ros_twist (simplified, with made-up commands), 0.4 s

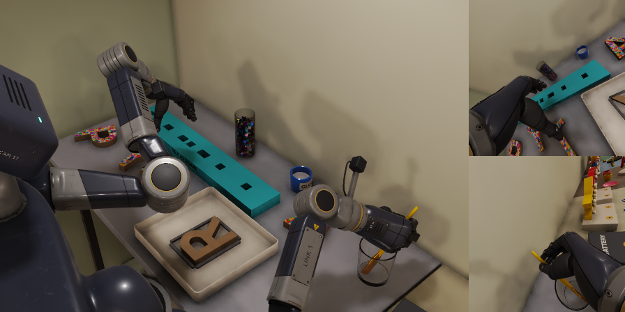R 713 -269 143, 84 7 -55, 6 -100 -4, 4, tips 16 35 125, 21 55 126, 4 53 125, -12 50 122, -28 50 109. L 524 279 221, 0 0 -100, -100 0 0, 96, tips 15 12 123, 21 -106 124, 4 -106 125, -13 -107 122, -28 -104 102. Base. Camera -89 -632 926, 53 60 -59, 73 -68 -2

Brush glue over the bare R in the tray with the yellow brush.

right_twist: {linear: {x: -0.006, y: 0.003, z: 0.061}, angular: {x: -0.06, y: -0.16, z: 0.00}}
right_gripper: {position: 0.000}
right_thumb: {thumb_x: 0.000, thumb_y: 0.000, thumb_z: 0.000}
right_index: {index_x: 0.000, index_y: 0.000, index_z: 0.000}
right_middle: {middle_x: 0.000, middle_y: 0.000, middle_z: 0.000}
right_ring: {ring_x: 0.000, ring_y: 0.000, ring_z: 0.000}
right_little: {little_x: 0.000, little_y: 0.000, little_z: 0.000}
left_twist: {linear: {x: 0.000, y: 0.000, z: 0.000}, angular: {x: 0.00, y: 0.00, z: 0.00}}
left_gripper: {position: 0.096}
left_thumb: {thumb_x: 0.000, thumb_y: 0.000, thumb_z: 0.000}
left_index: {index_x: 0.000, index_y: 0.000, index_z: 0.000}
left_middle: {middle_x: 0.000, middle_y: 0.000, middle_z: 0.000}
left_ring: {ring_x: 0.000, ring_y: 0.000, ring_z: 0.000}
left_little: {little_x: 0.000, little_y: 0.000, little_z: 0.000}
cmd_vel: {linear: {x: 0.000, y: 0.000}, angular: {z: 0.000}}
